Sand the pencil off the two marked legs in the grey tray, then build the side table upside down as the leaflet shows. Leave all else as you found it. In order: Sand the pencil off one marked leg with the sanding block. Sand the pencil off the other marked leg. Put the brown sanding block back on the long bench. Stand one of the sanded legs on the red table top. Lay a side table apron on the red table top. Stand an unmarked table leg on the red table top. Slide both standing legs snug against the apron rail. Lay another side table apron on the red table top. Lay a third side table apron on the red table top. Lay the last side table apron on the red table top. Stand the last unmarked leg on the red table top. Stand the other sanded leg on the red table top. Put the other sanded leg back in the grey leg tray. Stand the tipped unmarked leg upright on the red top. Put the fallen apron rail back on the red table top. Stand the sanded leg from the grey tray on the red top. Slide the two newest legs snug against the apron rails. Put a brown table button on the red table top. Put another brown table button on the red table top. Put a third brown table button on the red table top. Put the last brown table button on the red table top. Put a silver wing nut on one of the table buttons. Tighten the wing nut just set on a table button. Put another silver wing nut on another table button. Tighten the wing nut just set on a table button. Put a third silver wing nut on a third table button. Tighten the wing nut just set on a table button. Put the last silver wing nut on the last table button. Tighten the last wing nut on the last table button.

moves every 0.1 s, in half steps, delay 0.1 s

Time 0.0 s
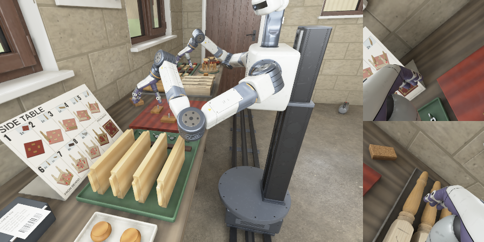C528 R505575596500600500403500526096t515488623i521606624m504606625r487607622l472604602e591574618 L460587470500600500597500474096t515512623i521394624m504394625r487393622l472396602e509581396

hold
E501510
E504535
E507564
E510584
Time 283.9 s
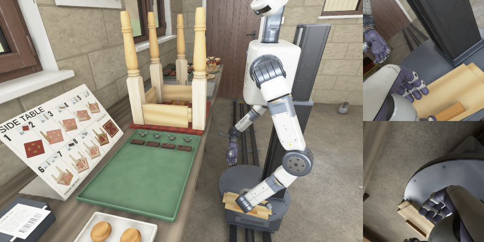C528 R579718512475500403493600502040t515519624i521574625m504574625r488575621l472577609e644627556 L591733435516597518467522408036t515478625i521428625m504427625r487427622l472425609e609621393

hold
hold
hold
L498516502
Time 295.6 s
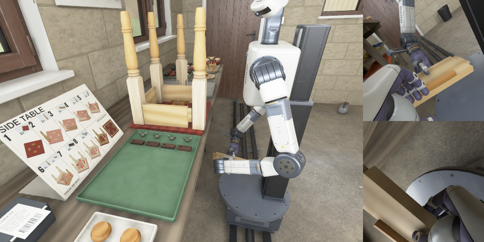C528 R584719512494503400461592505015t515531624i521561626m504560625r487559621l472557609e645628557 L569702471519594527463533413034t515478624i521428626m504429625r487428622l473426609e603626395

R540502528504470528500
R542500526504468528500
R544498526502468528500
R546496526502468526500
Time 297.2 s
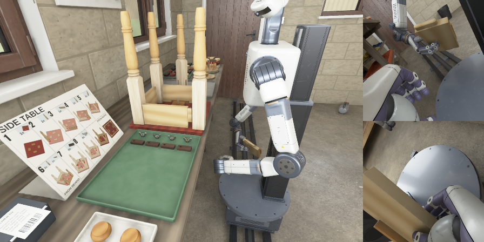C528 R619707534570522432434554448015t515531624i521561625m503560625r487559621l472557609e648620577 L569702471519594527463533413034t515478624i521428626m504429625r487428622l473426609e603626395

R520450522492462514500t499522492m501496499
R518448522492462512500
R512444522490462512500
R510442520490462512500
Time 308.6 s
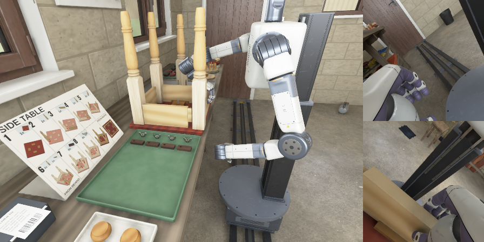C528 R535604506499600501599502486015t516531624i522561626m504560625r487559621l473557609e540556580 L569680471519594527463533413034t515478624i521428626m504429625r487428622l473426609e603604395

R498498490
R498498486
R498498488
R498498490
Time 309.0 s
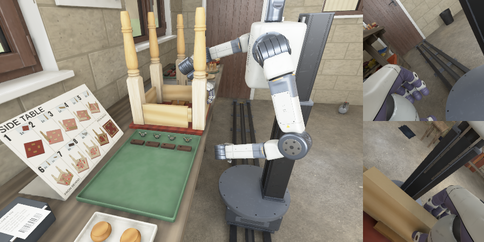C528 R535604505499600501599502486015t516531624i522561626m504560625r487558621l473557609e539556579 L569680471519594527463533413034t515478624i521428626m504429625r487428622l473426609e603604395

R498498492
hold
hold
hold
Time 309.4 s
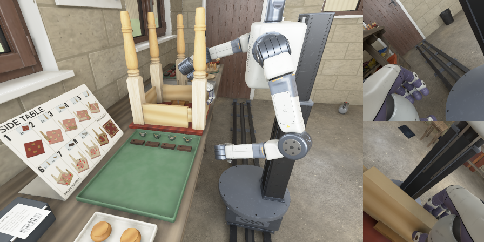C528 R534604503499600501599502486015t516531624i522561626m504560625r488559622l473557609e538556577 L569680471519594527463533413034t515478624i521428626m504429625r487428622l473426609e603604395

R500500500t500517495i499489497m500496499r501498500
Rt500506499i499496499m500499500r500499500
Rt500499500i500501500m500501500r500501500l500501500
Rt500497500i500503500m500503500r500504500l500504500
Rt500496500i501505500m500506500r500505500l500506500
Rt500492500i500510500m500509500r500510500l500510501
Rt500495500i500507500r500509500l500510501
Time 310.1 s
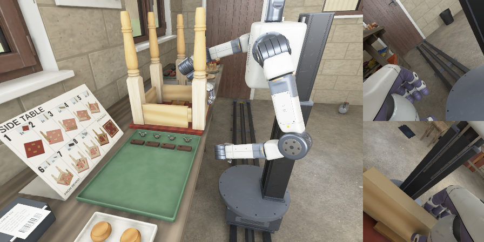C528 R534604503499600501599502486024t515527625i522565626m504564625r488563622l473561609e538556577 L569680471519594527463533413034t515478624i521428626m504429625r487428622l473426609e603604395

Rl500510500
Ri499500500
Rt500501500
hold
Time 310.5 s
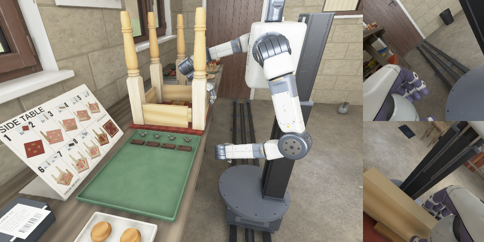C528 R534604503498600501599502486033t515523624i521571626m504570625r488571622l473573609e538556577 L569680471519594527463533413034t515478624i521428626m504429625r487428622l473426609e603604395

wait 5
E492500
E468500
E435500
E402500
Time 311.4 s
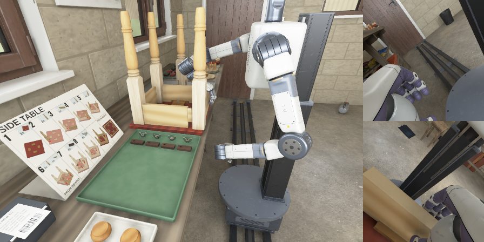C528 R534604503498600501599502486032t516523624i521570626m504570625r488571622l473573609e538556577 L569680471519594527463533413034t515478624i521428626m504429625r487428622l473426609e603604395

E381500
E375500
E389500
E419500
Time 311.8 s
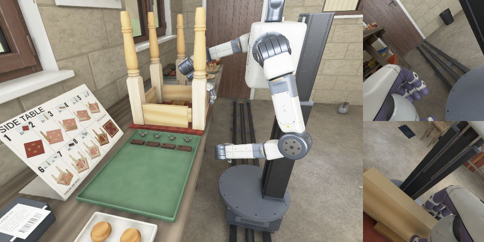C528 R534604503498600501599502486032t516523624i521570626m504570625r488571622l473573609e538556577 L569680471519594527463533413034t515478624i521428626m504429625r487428622l473426609e603604395

hold
hold
hold
hold
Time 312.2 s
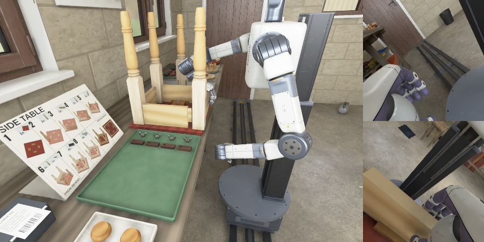C528 R534604503498600501599502486032t516523624i521570626m504570625r488571622l473573609e538556577 L569680471519594527463533413034t515478624i521428626m504429625r487428622l473426609e603604395

hold
hold
hold
R500474500e493480498
R497444500t499495500i500505500m500505500r500505500l499505500
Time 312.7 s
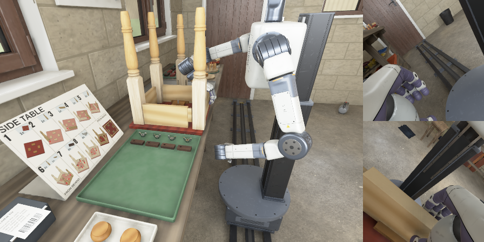C528 R534603503499600501599502486032t516523624i521570626m504570625r488571622l473573609e538556577 L569680471519594527463533413034t515478624i521428626m504429625r487428622l473426609e603604395

R489414503499506501500t499483500i500517500m500517500r500514500l499516500
R479400507496516504500t500479500i500520500m500518500r500520500l500520499
R464400512493526507500t500484500m500515500r500515500
R453406517491532508500r500509500e506450533
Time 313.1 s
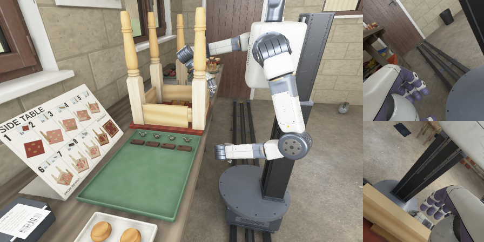C528 R532587504497600499598503480066t515507625i521588626m504586626r488587622l472591608e537549579 L569680471519594527463533413034t515478624i521428626m504429625r487428622l473426609e603604395

R447414517491536508500l500501500e509454533
R444416520490538510500e512456533
R447416523488538508500e513460531
R448414527488538508500e518456536
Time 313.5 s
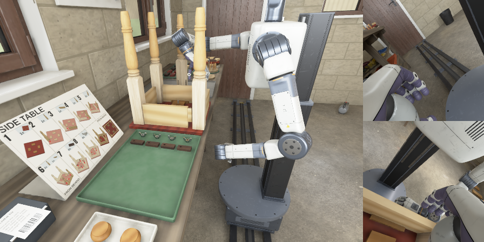C528 R521570507490599495590507457074t515502625i521591626m504591626r488592622l473593608e538540585 L569680471519594527463533413034t515478624i521428626m504429625r487428622l473426609e603603395

R451414530488538508500
R453412531488538508500
R455412534487538507500
R457414539487538504500
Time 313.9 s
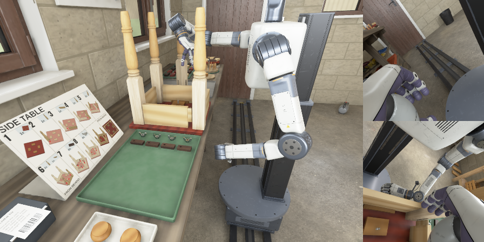C528 R512553513483598490576507435074t515502625i521591626m504591626r488592622l473593608e542532591 L569680471519594527463533413034t515478624i521428626m504429625r487428622l473426609e603604395

R458412543486538502500
R459414544486538502500e522468526
R462414547484536504500e528462529
R466414549483536502500
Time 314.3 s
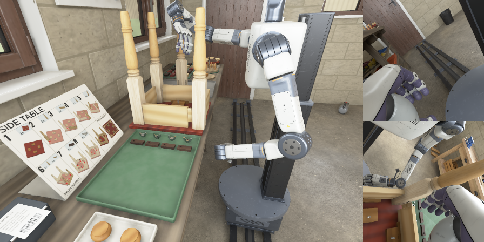C528 R503536521478597486557501418074t515502625i521591626m504591626r488592622l473593608e546526597 L569680471519594527463533413034t515478624i521428626m504429625r487428622l473426609e603603395

R470416553483536500500
R472416555483536500500
R473418559483536500500
R477420560482536498500
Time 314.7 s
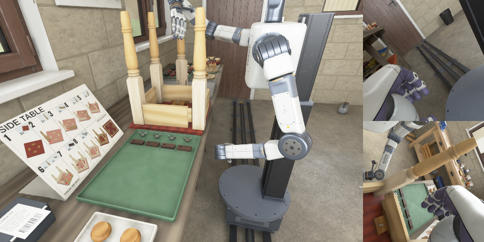C528 R497520531474595481536491407074t515502625i521591626m504591626r488592622l473593608e551520601 L569680471519594527463533413034t515478624i521428626m504429625r487428622l473426609e603604395

R482422562480536497500
R484426565479534495500e531478523
R487428568479534495500e535478525
R490432568478532494500
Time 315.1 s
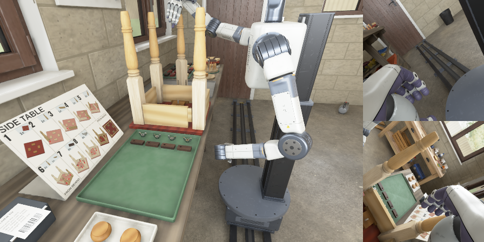C528 R494504543471592474513477403074t515502625i521591626m504591626r488592622l473593608e556516605 L569680471519594527463533413034t515478624i521428626m504429625r487428622l473426609e603604395

R493436568476532492500
R496442568476530492500
R498448571475530491500
R501452571473528489500
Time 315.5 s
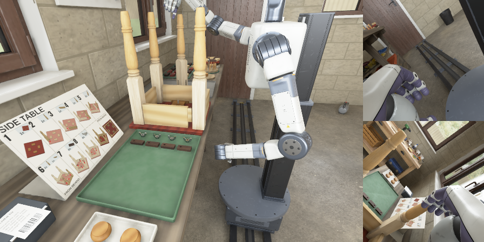C528 R492492556470589466491462408074t515502625i521591626m504591626r488592622l473593608e562513609 L569680471519594527463533413034t515478624i521428626m504429625r487428622l473426609e603604395

R504458571473526487500e532496519
R505464569473526487500e533496521
R507472568473524487500
R507480562473522487500
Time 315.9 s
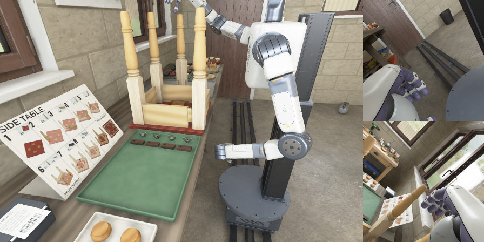C528 R493484569470584456472448420074t515502625i521591626m504591626r488592622l473593608e568513613 L569680471519594527463533413034t515478624i521428626m504429625r487428622l473426609e603604395

R506486552478518488500
R505490537485512490500
R504496518492506494500
R501498504
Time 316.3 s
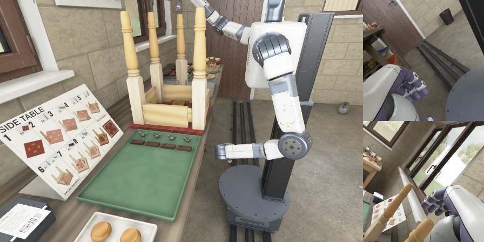C528 R494481578471580448459440431074t515502625i521591626m504591626r488592622l473593608e572514616 L569680471519594527463533413034t515478624i521428626m504429625r487428622l473426609e603604395

hold
hold
hold
hold
Re483514494
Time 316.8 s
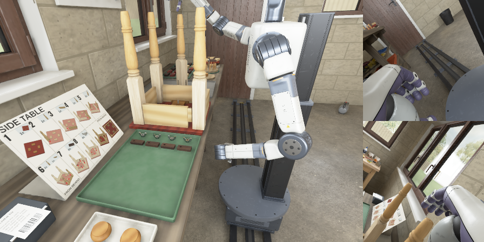C528 R494481578471580447459440432074t515502625i521591626m504591626r488592622l473593608e573514616 L569680471519594527463533413034t515478624i521428626m504429625r487428622l473426609e603604395

Re471522489
Re464530485
Re464530482
Re462524481
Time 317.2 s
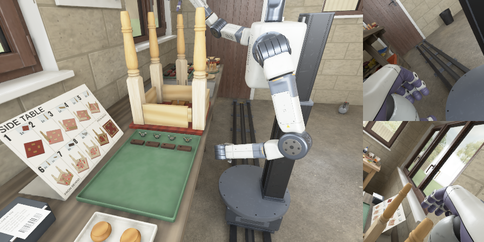C528 R494481578471580447459440432074t515502625i521591626m504591626r488592622l473593608e568518615 L569680471519594527463533413034t515478624i521428626m504429625r487428622l473426609e603603395

Re461526476
Re460520475
Re460520472
Re465514475
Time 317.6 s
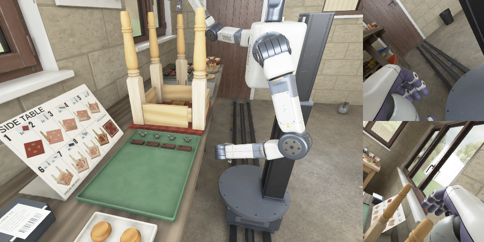C528 R495481578471580447459440432074t515502625i521591626m504591626r488592622l473593608e561523610 L569680471519594527463533413034t515478624i521428626m504429625r487428622l473426609e603604395

hold
hold
hold
hold
hold
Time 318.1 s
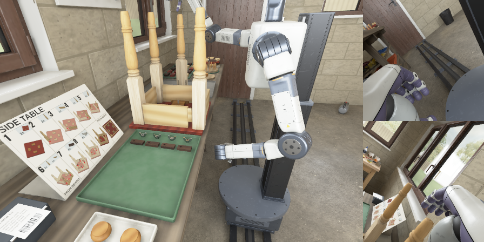C528 R495481578471580447459440432074t515502625i521591626m504591626r488592622l473593608e557525607 L569680471519594527463533413034t515478624i521428626m504429625r487428622l473426609e603603395

hold
B500494505
R500500500 B500484514
B500470525
B499458535
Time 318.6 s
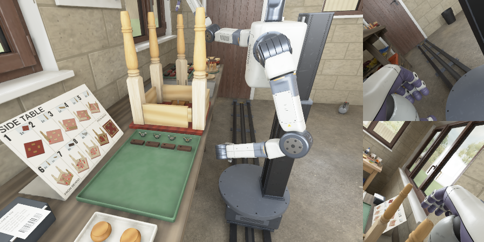C528 R493481578473580447461440430074t515502625i521591626m504591626r488592622l473593608e555525609 L570680474518594528465533412034t515478624i521428626m504429625r487428622l473426609e605603398

B497448543
B496441549
B494437553
B490436554
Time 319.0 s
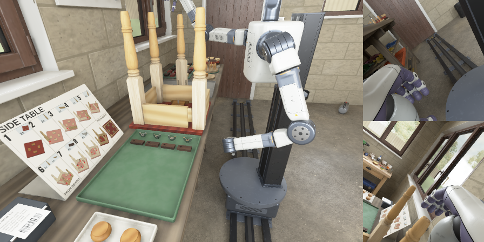C528 R488481584480580443470440426074t515502625i521591626m504591626r488592622l473593608e546525621 L578680490515594530477533408034t515478624i521428626m504429625r487428622l473426609e620603417

B488438553
B487442550
B486450544
B487458537
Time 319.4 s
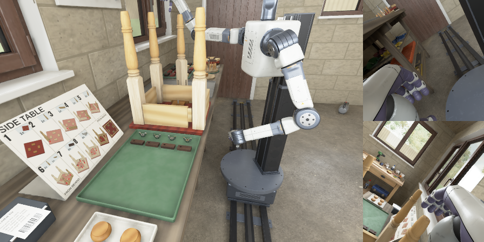C528 R484481589489580441482440422074t515502625i521591626m504591626r488592622l473593608e536525634 L588680509510594532491533406034t515478624i521428626m504429625r487428622l473426609e641603444

B490469528
B493481518
hold
hold
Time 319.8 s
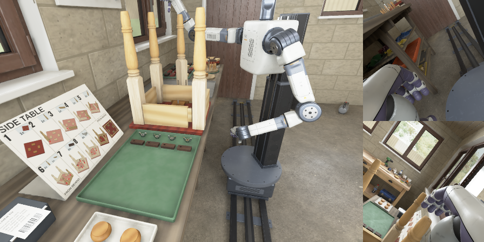C528 R484481591493580440487440421074t515502625i521591626m504591626r488592622l473593608e531525640 L593680519507594532498532405034t515478624i521428626m504429625r487428622l473426609e652603460

hold
hold
hold
hold
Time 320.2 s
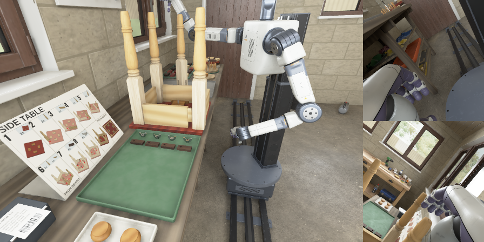C528 R484481589493580440487440421074t515502625i521591626m504591626r488592622l473593608e531525640 L593680518508594533498533406034t515478624i521428626m504429625r487428622l473426609e652603460

hold
hold
R497502514495504493500
R494504533490508485500
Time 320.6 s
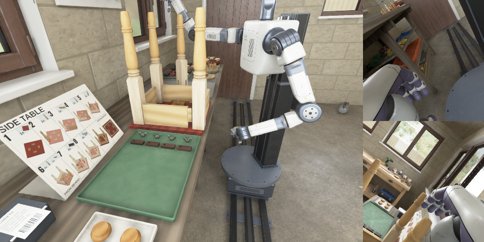C528 R484481589493580440487440421074t515502625i521591626m504591626r488592622l473593608e531525640 L593680518508594533498533406034t515478624i521428626m504429625r487428622l473426609e652603460

R490508551484512476500
R489514558480514471500
R489522558478514468500
R490530556480512465500
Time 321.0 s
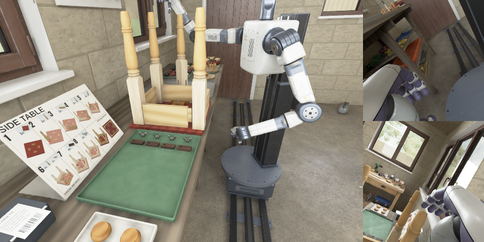C528 R482483599500573432471435430074t515502625i521591626m504591626r488592622l473593608e533528644 L593680518507594532498533406034t515478624i521428626m504429625r487428622l473426609e652603460

R492538551480510465500
R493544548481508464500
R494554543481506464500
R493560542481504464500
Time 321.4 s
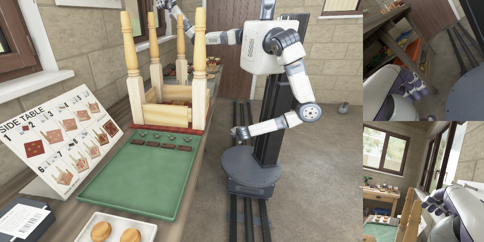C528 R481490608511562422451436441074t515502625i521591626m504591626r488592622l473593608e537536649 L593680518507594533498533406034t515478624i521428626m504429625r487428622l473426609e652603460

R495568536481502462500
R496574534483502462500
R497582529483500462500e534556521
R498586527483500464500
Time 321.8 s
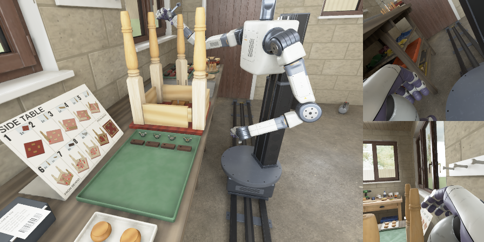C528 R481502615524547415435443450074t515502625i521591626m504591626r488592622l473593608e542547653 L593680518508594533498533406034t515478624i521428626m504429625r487428622l473426609e652603460

R501590523485498463500
R504596520485496463500
R505600517484496461500
R506604515483494462500
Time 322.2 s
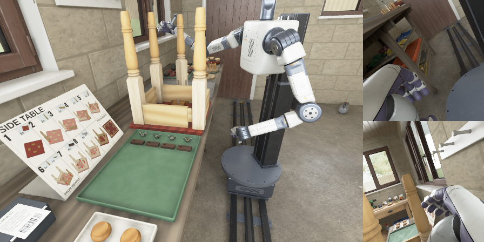C528 R481519619535531411423456455074t515502625i521591626m504591626r488592622l473593608e549558656 L593680518507594533498533406034t515478624i521428626m504429625r487428622l473426609e652603460

R509608512484494461500
R511610511485494463500
R514612509485494463500e539548500
R517614506483492464500e538546498
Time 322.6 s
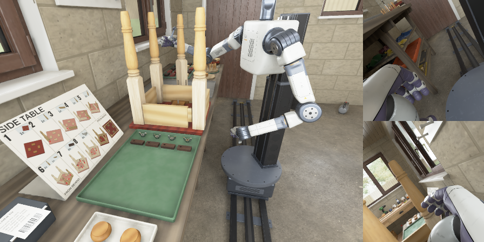C528 R483539622543511410415472456074t515502625i521591626m504591626r488592622l473593608e556569656 L593680518508594533498533406034t515478624i521428626m504429625r487428622l473426609e652603460

R521618504485492463500
R524620501485492463500
R528618500484492465500
R530612499485492467500
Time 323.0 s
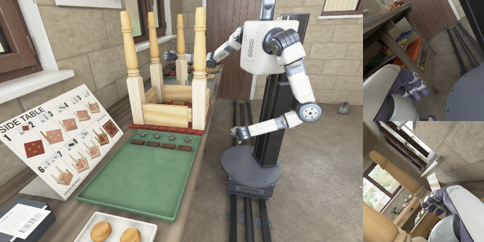C528 R488561622548490413412489454074t515502625i521591626m504591626r488592622l473593608e563578655 L593680518508594532498533406034t515478624i521428626m504429625r487428622l473426609e652603460

R525592499489492472500
R517566500492494480500
R509534501
R504514500499500496500
